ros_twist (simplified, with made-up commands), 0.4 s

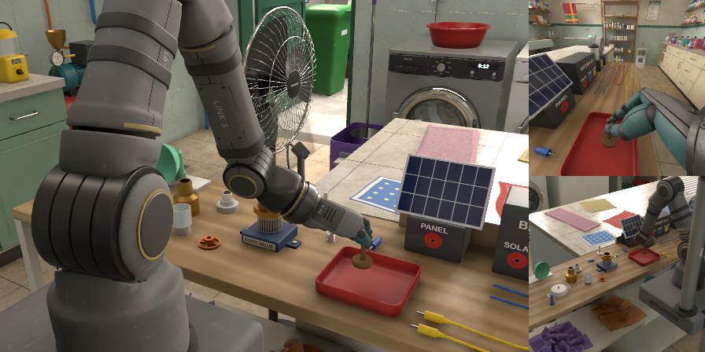R 442 -116 93, 66 -15 -73, -23 -97 0, 0, tips 13 29 104, 14 45 106, 5 37 54. Base. Camera -226 -348 494, 79 48 -39, 51 -86 -2

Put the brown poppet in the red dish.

twist: {linear: {x: 0.001, y: -0.003, z: 0.000}, angular: {x: 0.00, y: 0.00, z: -0.02}}
gripper: {position: 0.000}
thumb: {thumb_x: 0.000, thumb_y: 0.000, thumb_z: 0.000}
index: {index_x: 0.000, index_y: 0.000, index_z: 0.000}
middle: {middle_x: 0.000, middle_y: 0.000, middle_z: 0.000}
cmd_vel: {linear: {x: 0.000, y: 0.000}, angular: {z: 0.000}}
